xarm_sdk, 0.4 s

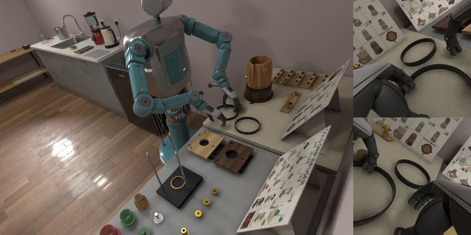R 448 -152 781, 1 21 -98, 100 -5 0, 52, tips 19 17 124, 24 84 125, 4 85 125. L 468 -6 781, -4 -20 -98, -97 22 0, 58, tips 15 -11 124, 21 -84 126, 4 -84 125. Base. Camera 899 -987 1575, -54 60 -60, 82 53 -21
right.set_servo_cartesian([447.5, -151.6, 781.2, -179.7, -12.0, 86.9])
right.set_gripper_position(464)
right.move_thumb(19.1, 16.9, 123.9)
right.move_index(23.6, 83.9, 124.7)
right.move_middle(3.9, 84.7, 125.1)
left.set_servo_cartesian([468.0, -5.9, 781.4, -179.9, -12.0, -103.0])
left.set_gripper_position(517)
left.move_thumb(15.5, -10.9, 124.3)
left.move_index(20.8, -84.1, 125.6)
left.move_middle(4.3, -84.4, 125.5)
base.move(0.0, 0.0, 0.0)

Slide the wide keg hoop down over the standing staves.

right.set_servo_cartesian([446.3, -158.0, 781.5, -179.7, -12.0, 86.9])
right.set_gripper_position(463)
right.move_thumb(19.7, 16.8, 123.8)
right.move_middle(3.4, 84.4, 125.4)
left.set_servo_cartesian([469.3, 0.3, 781.4, -179.9, -12.0, -102.9])
left.set_gripper_position(514)
left.move_thumb(15.7, -10.8, 124.7)
left.move_index(20.8, -84.2, 125.6)
left.move_middle(3.3, -84.4, 124.3)
base.move(-0.1, 0.2, 0.0)
